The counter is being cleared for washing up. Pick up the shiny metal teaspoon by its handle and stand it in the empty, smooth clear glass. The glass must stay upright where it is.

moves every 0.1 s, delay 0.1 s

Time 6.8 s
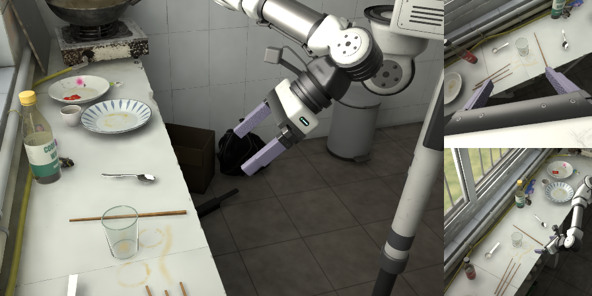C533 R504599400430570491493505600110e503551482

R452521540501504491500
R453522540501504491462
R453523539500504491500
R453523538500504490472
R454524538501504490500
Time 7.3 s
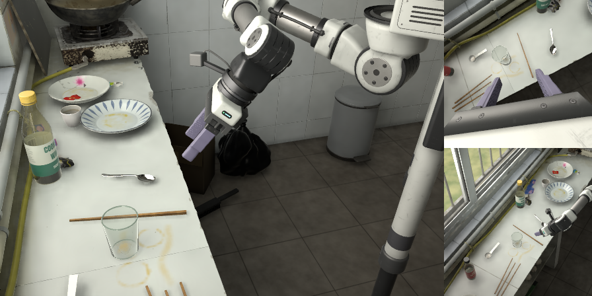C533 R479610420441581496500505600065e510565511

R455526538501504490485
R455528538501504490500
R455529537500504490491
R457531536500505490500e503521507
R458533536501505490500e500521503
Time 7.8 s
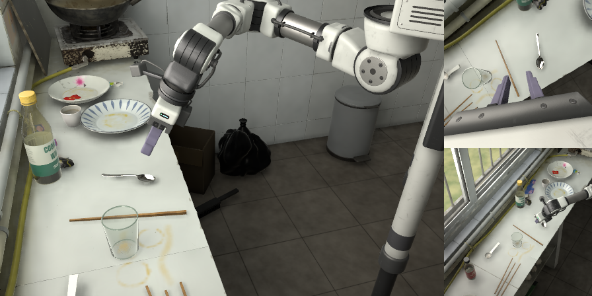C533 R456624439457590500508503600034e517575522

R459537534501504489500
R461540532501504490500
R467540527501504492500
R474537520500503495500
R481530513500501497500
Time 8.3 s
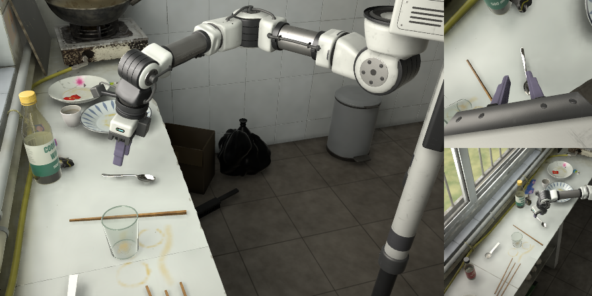C533 R437642454473596504515500599034e515585520

R488523508
R493514504
hold
R499501500
hold
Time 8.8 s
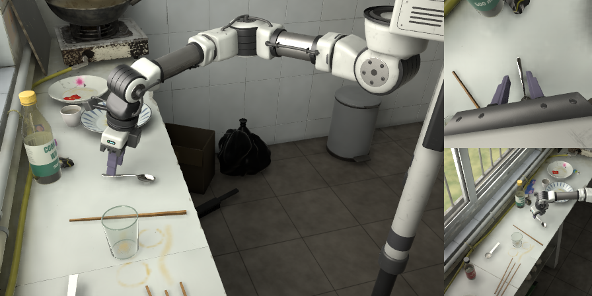C533 R433651458475597504516500599034e513590518

hold
R500500500
R499501501
R497502502500501500500
R496503503
R496504502500501500500
R496504502
R496503502500501500500
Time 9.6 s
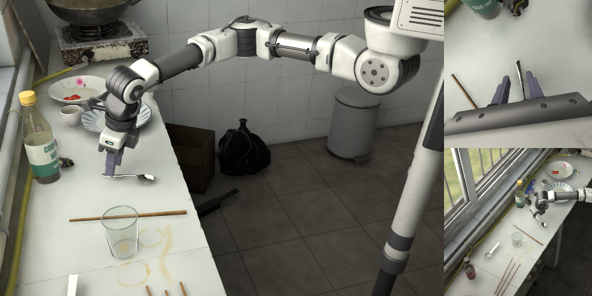C533 R431652459474597504517500599034e513591518

R496503503
R497503503500501500500
R497504502
R497504502500501500500
R496504502
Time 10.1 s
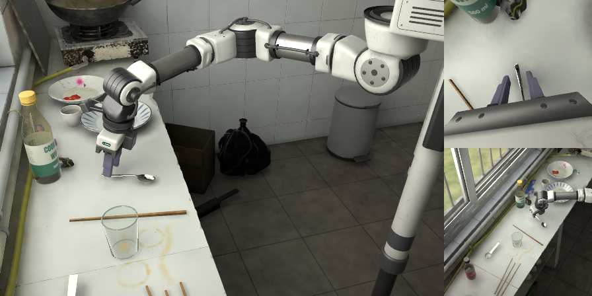C533 R430653460474597505518500598034e512592517

R496503502
R498504501
R500505500
R500506500
R500506500
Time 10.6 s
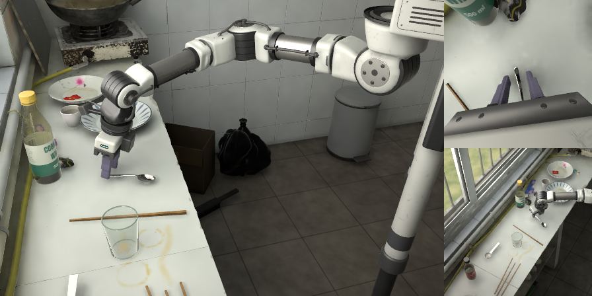C533 R428655461475597505519500598034e512593517

R500505500
R500505500
R500504500
R500500500
hold
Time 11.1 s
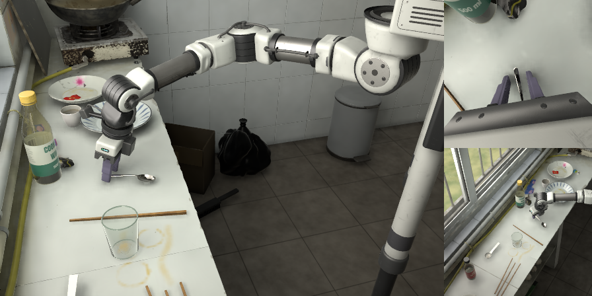C533 R428658461474597505519500598034e512594517

hold
hold
hold
hold
R500500500500500500466
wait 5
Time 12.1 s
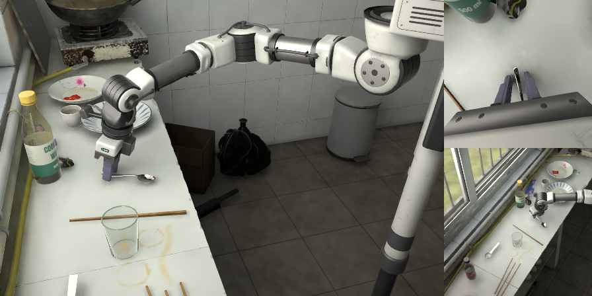C533 R428658461475597505519500598019e512594517

hold
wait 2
R500495500
R500487500
R501478500
R501472500
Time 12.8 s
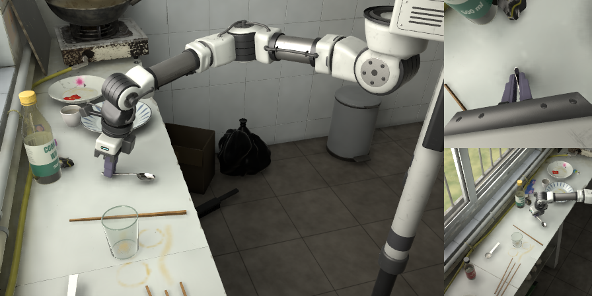C533 R428656461474597505519500598008e512593517

R501473500
R501477500
R501487500
hold
hold
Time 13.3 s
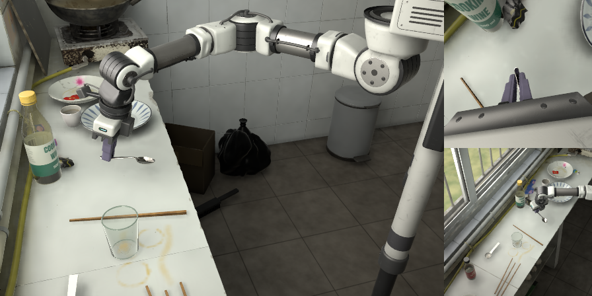C533 R429644460474597505519500598008e512587517

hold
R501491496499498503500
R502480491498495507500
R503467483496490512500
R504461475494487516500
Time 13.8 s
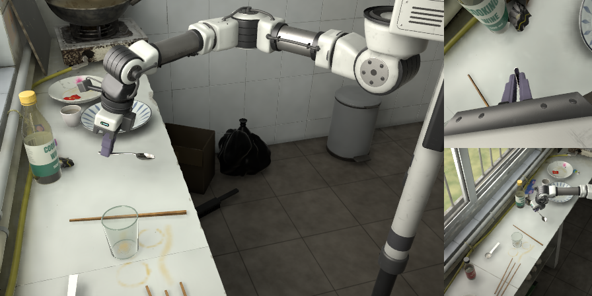C533 R429639458468595502515503599008e513585519

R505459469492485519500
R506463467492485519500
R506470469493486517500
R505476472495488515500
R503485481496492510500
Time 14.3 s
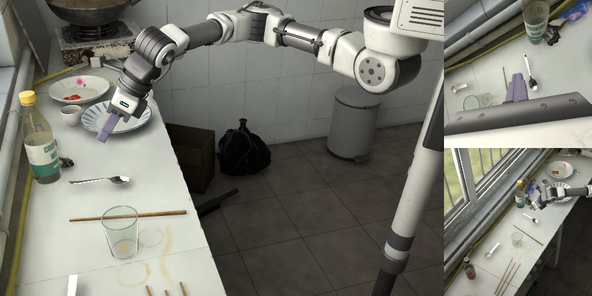C533 R432621443444580481487514598000e520584526

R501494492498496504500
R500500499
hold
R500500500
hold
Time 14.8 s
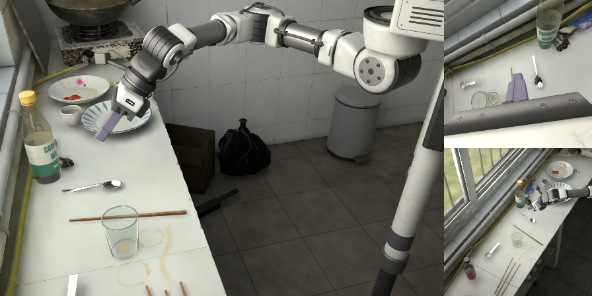C533 R433618440440576476481516597000e521585527

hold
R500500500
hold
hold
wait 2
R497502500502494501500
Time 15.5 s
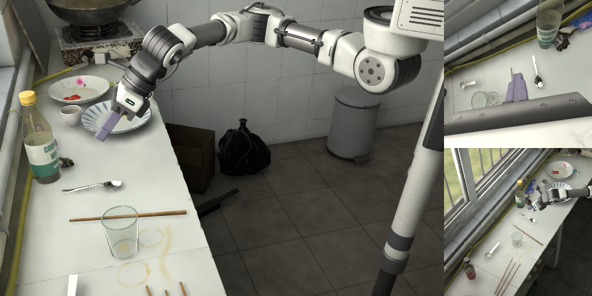C533 R433618440440576476481516597000e521585527

R495504500505487502500
R492507501509478503500
R491509500511472504500
R490510500512469505500
R490510500512468505500
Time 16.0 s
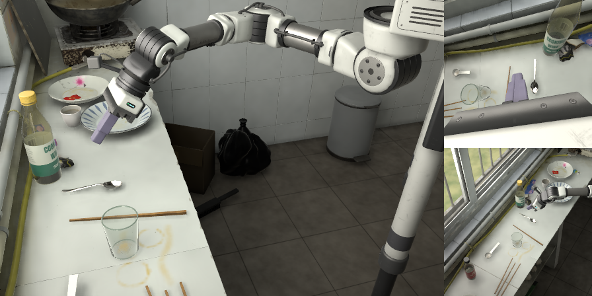C533 R430621440444577469456505590000e521585527

R491510501513468505500
R492510501513468505510
R493510500513467505507
R493510500513467504509
R493510502513468504500
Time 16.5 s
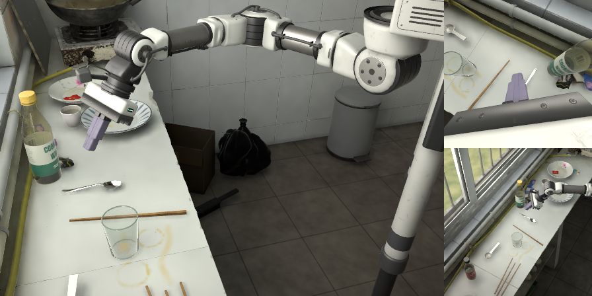C533 R426626440458581459416483552000e518587524

R494510502513468505509
R494510502512468505500
R494511502512468505513
R494511502513468505500
R494511503513468505505
